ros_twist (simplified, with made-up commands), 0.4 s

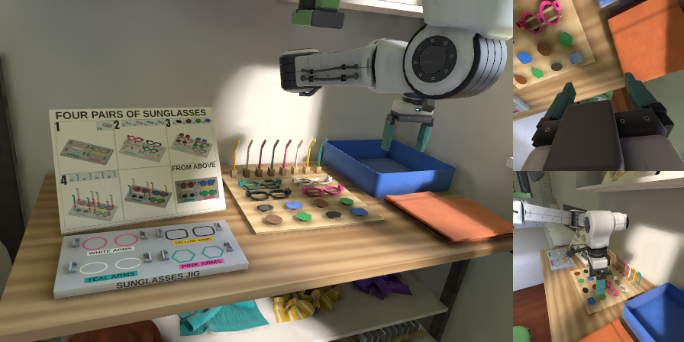R 683 -212 229, 0 0 -100, -5 -100 0, 94. Base. Camera -173 419 508, 90 -23 -37, -21 -97 9

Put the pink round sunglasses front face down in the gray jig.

twist: {linear: {x: 0.066, y: 0.066, z: -0.047}, angular: {x: 0.00, y: 0.00, z: -0.65}}
gripper: {position: 0.052}
cmd_vel: {linear: {x: 0.000, y: 0.000}, angular: {z: 0.000}}
